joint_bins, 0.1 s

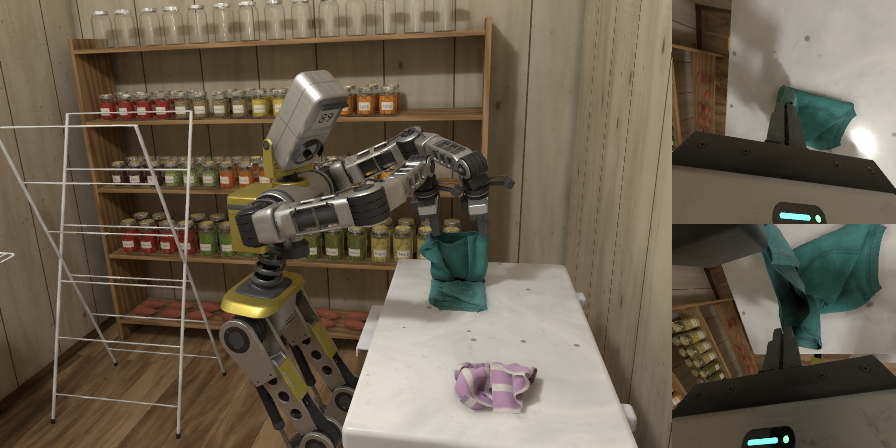R joints 103 6 -87 88 -82 74 -102, 419 123 1025, 13 34 -93, 13 -94 -33, 2. L joints 115 15 -113 70 -79 94 56, 544 142 1025, 11 31 -94, 14 -95 -29, 2. Torso joints 367. Base. Camera 724 -1401 1535, -35 89 -30, 93 36 -4

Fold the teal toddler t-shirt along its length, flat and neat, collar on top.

126 135 127 135 126 126 128 12 125 122 128 124 128 127 130 12 128 128 128 128
